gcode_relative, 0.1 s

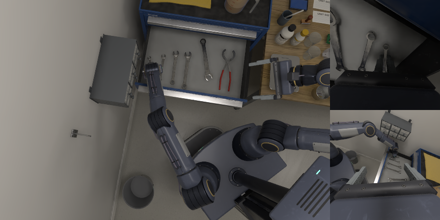R 295 -204 531, 50 57 -65, 86 -42 29, 110. L 704 3 15, 28 -13 -95, 42 91 0, 10. Camera 291 194 1352, 13 -8 -99, -58 -81 -1

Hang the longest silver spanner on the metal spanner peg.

T1 G91 G1 X7.6 Y-8.9 Z-16.5 A0.0 B0.8 C-3.5 S70.0
T2 G91 G1 X-6.3 Y-0.6 Z11.1 A0.0 B0.0 C0.0 S0.0
